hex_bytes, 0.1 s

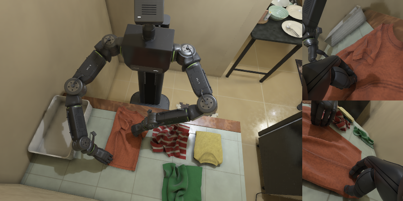R -237 1027 164, 3 100 -1, 91 -3 -42, 26, tips 12 20 104, 18 58 105, 4 58 105, -11 59 102, -23 61 92. L -69 1032 318, -3 100 -1, 98 3 18, 0, tips 12 -41 103, 14 -46 106, 3 -40 105, -11 -38 102, -23 -40 92. Base. Camera 1909, 2 89 46, 100 -2 0

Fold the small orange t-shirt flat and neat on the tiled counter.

8078087F4800800800AF6800800800800800800800800800800800800800800800800800800800800800FFF800800800800800800800800800800800800800800800800800800
